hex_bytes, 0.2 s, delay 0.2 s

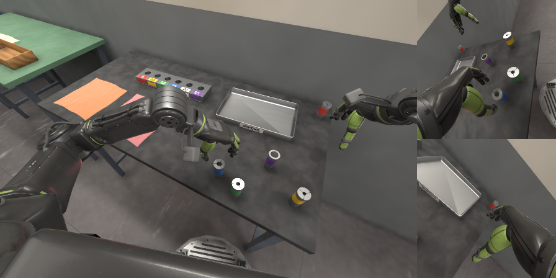R 379 367 318, 1 100 1, 25 -1 97, 96, tips 15 -12 123, 21 106 124, 4 106 125, -13 107 122, -28 104 102. L 29 414 263, 0 100 1, -96 0 -27, 62, tips 15 -10 124, 24 -87 126, 6 -86 125, -10 -40 66, -21 -39 59. Base. Head 10 52. Camera 542, 0 79 61, 100 0 0

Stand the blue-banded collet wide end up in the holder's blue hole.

80080080080080080000080080080080080080080080080080080080080080080080A7FC801800800800553800800800800800800800800800800800800800800800800800800800800
